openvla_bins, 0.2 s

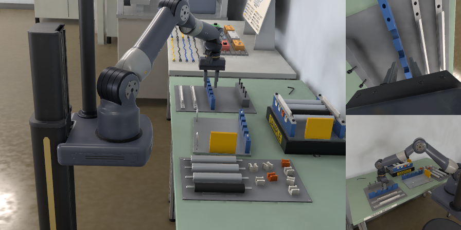R 166 -135 2057, -4 92 40, -100 -3 -4, 34. Base. Camera 756, 4 -92 -40

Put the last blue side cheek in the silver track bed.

128 142 134 128 128 128 79 128 128 128
